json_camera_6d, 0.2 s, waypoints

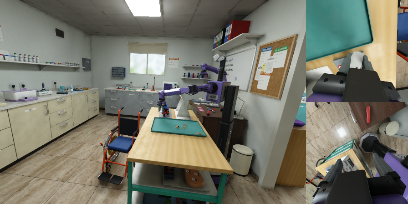R 759 -331 1960, -6 97 22, 91 14 -39, 94. L 96 109 1503, -5 97 22, -82 -17 54, 36. Base. Camera 523, 5 -97 -22
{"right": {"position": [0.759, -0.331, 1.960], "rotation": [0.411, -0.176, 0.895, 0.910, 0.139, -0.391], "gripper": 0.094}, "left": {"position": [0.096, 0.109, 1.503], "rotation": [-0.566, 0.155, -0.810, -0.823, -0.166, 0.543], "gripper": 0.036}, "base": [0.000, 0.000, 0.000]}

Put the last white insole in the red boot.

{"right": {"position": [0.759, -0.331, 1.960], "rotation": [0.411, -0.176, 0.895, 0.910, 0.139, -0.391], "gripper": 0.094}, "left": {"position": [0.097, 0.115, 1.505], "rotation": [-0.566, 0.156, -0.810, -0.823, -0.166, 0.543], "gripper": 0.000}, "base": [0.000, 0.000, 0.000]}
